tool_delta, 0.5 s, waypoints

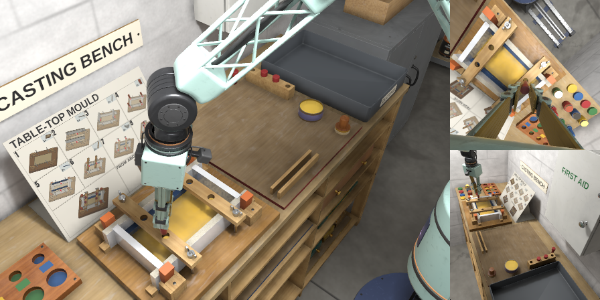R -146 808 618, -15 99 1, -7 0 -100, 24. Camera 996, 0 70 72, 100 0 0

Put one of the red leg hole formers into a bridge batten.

R502500505500500500494
